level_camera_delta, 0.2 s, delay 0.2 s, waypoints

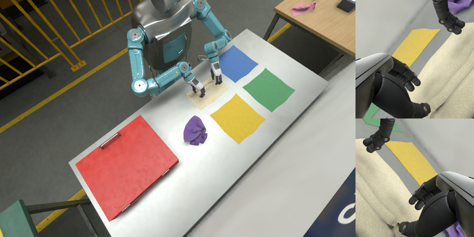R 101 990 600, 8 99 -11, 78 -13 -62, 36, tips 15 21 124, 21 72 126, 4 72 125. L 224 990 700, 8 99 -11, -42 14 90, 36, tips 15 -22 124, 21 -73 125, 4 -72 125. Base. Camera 1039, -4 92 39, 100 4 0

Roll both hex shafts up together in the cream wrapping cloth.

R500499500502500501501t500500500i500501500m500501499 L499499500501500501501t500500500i500500500m500500500
